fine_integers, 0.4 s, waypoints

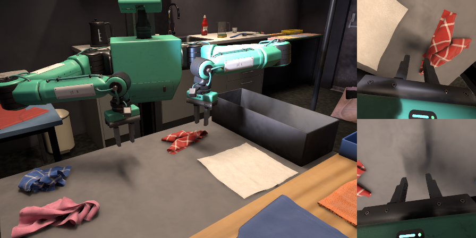R 507 -139 92, -1 1 -100, 35 -94 -1, 40. L 463 159 114, 0 0 -100, -76 -65 0, 30. Base. Camera 1364 -139 534, -90 20 -40, 23 97 -2
50653,-13898,9199,-30836,-5567,91,4025,46308,15878,11397,-28555,13070,-70,2984,0,0,0

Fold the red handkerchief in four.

50656,-13894,9194,-30831,-5565,91,4025,47529,11694,10160,-30796,6102,-115,2984,1,3,2
